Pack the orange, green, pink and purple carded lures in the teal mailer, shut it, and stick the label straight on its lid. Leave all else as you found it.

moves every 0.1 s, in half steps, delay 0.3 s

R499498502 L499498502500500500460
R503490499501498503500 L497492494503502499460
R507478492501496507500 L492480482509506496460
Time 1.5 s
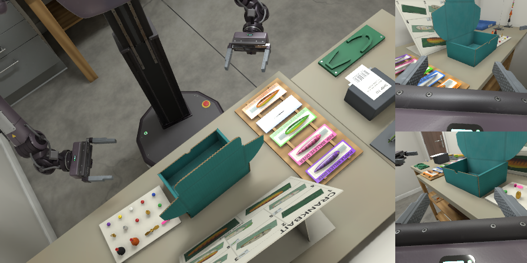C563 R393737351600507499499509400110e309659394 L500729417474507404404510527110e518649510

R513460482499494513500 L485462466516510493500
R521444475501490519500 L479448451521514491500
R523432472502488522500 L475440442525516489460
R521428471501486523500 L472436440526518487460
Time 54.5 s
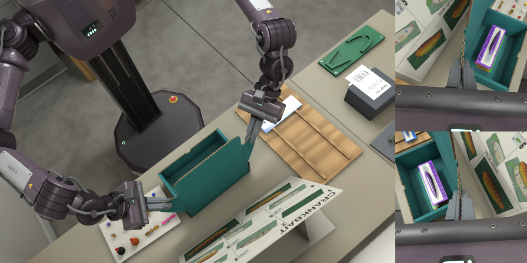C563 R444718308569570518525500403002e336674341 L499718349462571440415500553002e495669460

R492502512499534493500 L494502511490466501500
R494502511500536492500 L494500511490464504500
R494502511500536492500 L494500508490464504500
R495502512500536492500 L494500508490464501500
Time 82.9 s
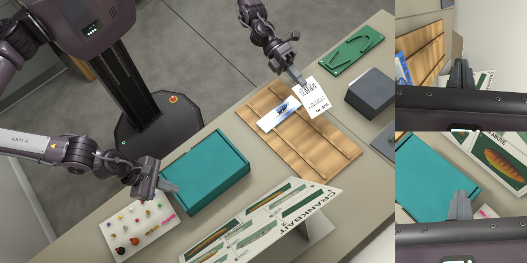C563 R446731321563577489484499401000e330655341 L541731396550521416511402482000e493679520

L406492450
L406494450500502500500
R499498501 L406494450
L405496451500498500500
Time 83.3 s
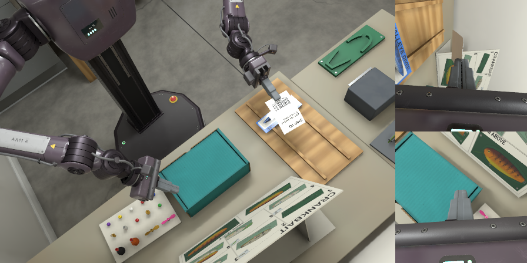C563 R446731321563577489484499401000e331655341 L520729385546521414510402482000e495683514

L408498451e491546424
L408500451500496500500e485546414
L408500451499494499500e473552406
L408502451500492500500e462552400
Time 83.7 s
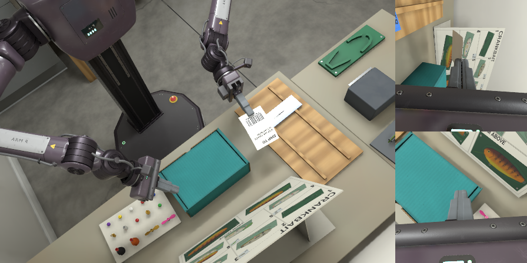C563 R446731321563577489484499401000e331655341 L500728373546521414510402481000e494692503

L409504452500490500500e453548394
L410502454499490499500e443540395
L412502455500492500500e435534400
L426502462500492500500e438524416
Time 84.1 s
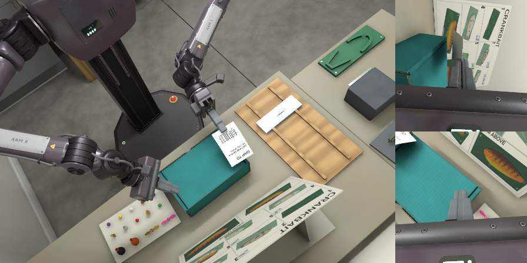C563 R446731321563577489484499401000e331655341 L479729361550521416511402482000e488703483

L446500473
L470498487499496501500
L489498499499498501500
hold
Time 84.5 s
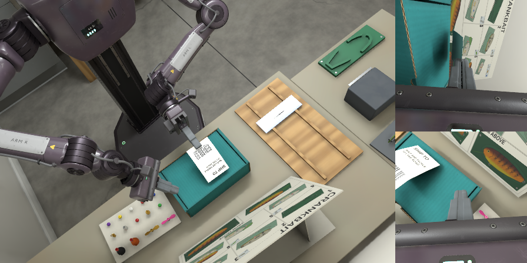C563 R445731321563577489484499401000e330656341 L460730351556521420512402482000e475711461

hold
hold
L499498501
R501498504 L499500501
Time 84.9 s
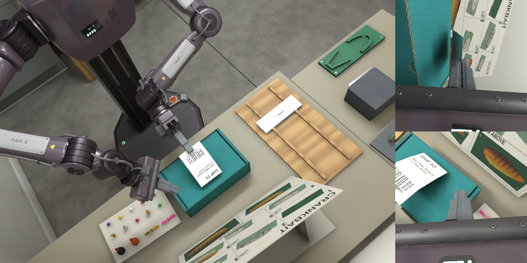C563 R445731321563577489484499401000e331655341 L456730349557521420513402483000e471712457

R516498512 L498510504
R533498522501500499500 L500522506
R549500531 L501528507
R560502537501502499500 L500530506500498500500
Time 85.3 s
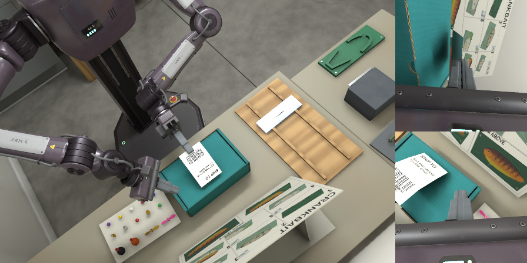C563 R445731321563577489484499401000e331655341 L456730349557521420513402483000e471712457

R562508539 L498528504
R555520534 L498524504
R545530529 L498512504
R534536526 L498502504
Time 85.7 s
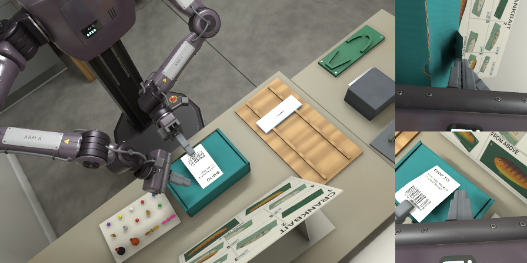C563 R456732327563577490484500401000e340656340 L456736349557521421513402483000e469714458

R520532517
R508526509e520512501
R503520506e514506501
R500516503
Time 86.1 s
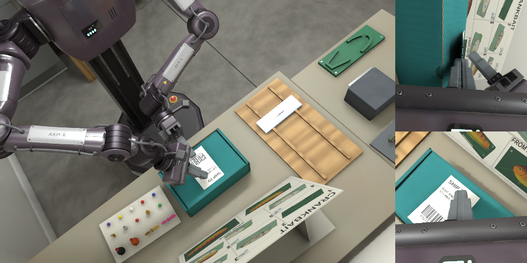C563 R466738333563577490483500401000e351660340 L456740349557521421513402483000e468715458

R499512501
R499512501
hold
hold
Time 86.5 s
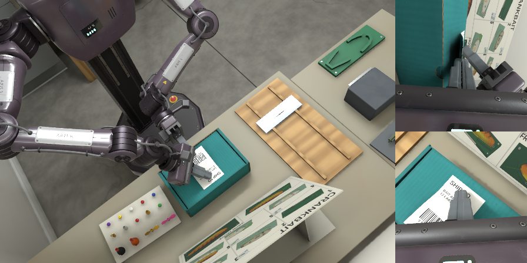C563 R468742334564576489483500401000e353661341 L456740350557521421512402483000e468715458

L498496504500500500512
hold
hold
hold
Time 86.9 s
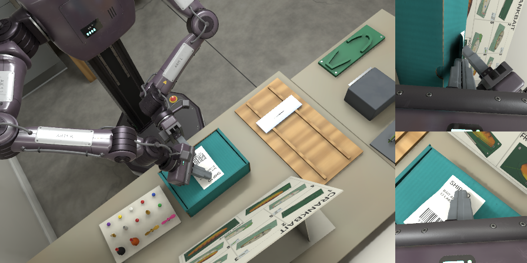C563 R468742334564576489483500401000e353661341 L456740349557521421512402483000e468715458

hold
hold
hold
hold
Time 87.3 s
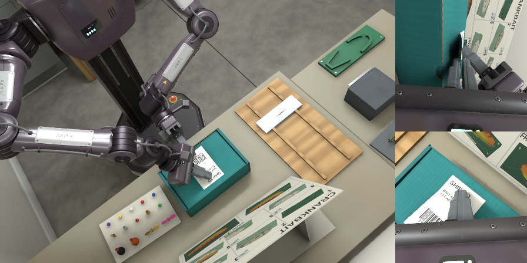C563 R468742334564576489483500401000e353661341 L456739350558521421512402483011e468715458

L500498503
L498496507
L494494511
L491496516
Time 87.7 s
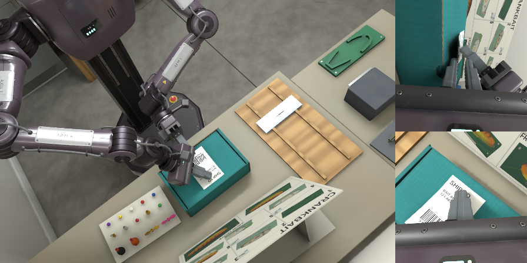C563 R468742334564576489483500401000e353661341 L456739350557521421512402483012e468715458

L486498520
L484498525e486520515
L481498527e480530526
L481498539e477532534
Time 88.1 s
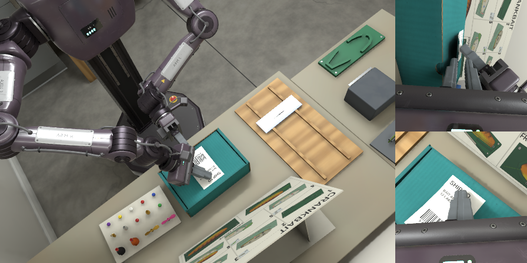C563 R468742334564576489483500401000e353661341 L454739352557521421512402483012e468715459

L479494548e474534542
L482494546e475530541
L488496535e480524534
L495498518e488512519
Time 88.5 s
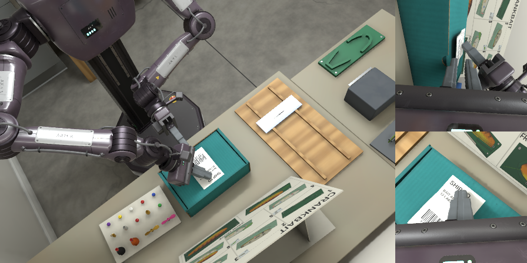C563 R468742334564576489483500401000e353661341 L450738358557521421512402483012e464721464

hold
hold
hold
hold
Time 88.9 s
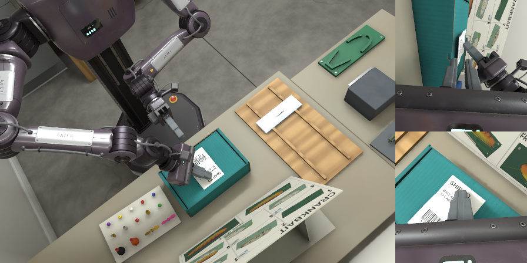C563 R468742334564576489483500401000e353661341 L447737366557521421512402483012e459726471

hold
L503500503
L504500504
hold
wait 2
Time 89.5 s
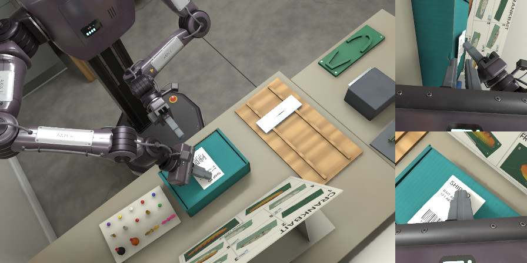C563 R468742334564576489483500401000e353661341 L448738366558521421512402483012e459726471

R497498503
R495488507
R483482526
R468484545
R472498541
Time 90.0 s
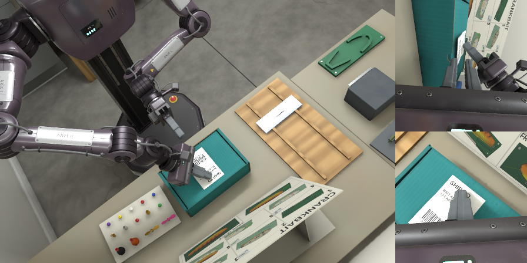C563 R468742334564576489483500401000e353661341 L448738366558521421512402483012e460726472

R484510525
R494518511
R500516503
R501510501
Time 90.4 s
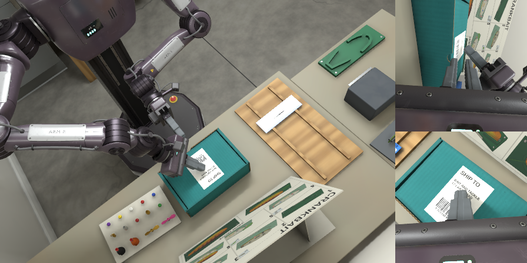C563 R463740340563577489483500401000e349660340 L448737366558521421512402483012e460726472

R498504504
R498496504
R495486507
R483482526
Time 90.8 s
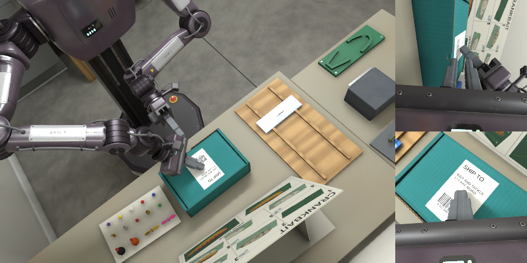C563 R462743341564576489483500401000e348661340 L448737366557521421512402483012e460726472

R471486545
R474500540
R485512522e499502499
R494518511e506502497
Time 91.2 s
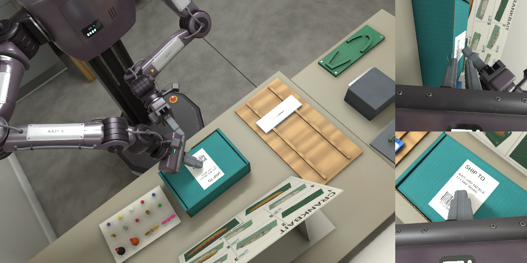C563 R461741344563577489483500401000e346660340 L448738365558521421512402483012e460726472

R501514504
R500510503
R498504504
R498496504
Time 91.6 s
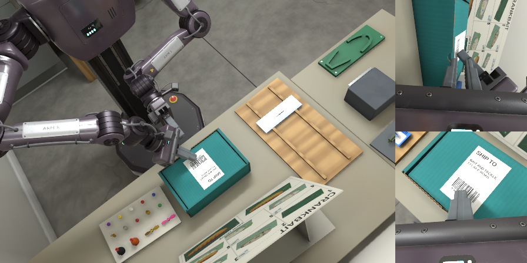C563 R457742349563577489483500401000e344661340 L448738366557521421512402483012e460726472

R498488504
R500486503
R499492501
hold
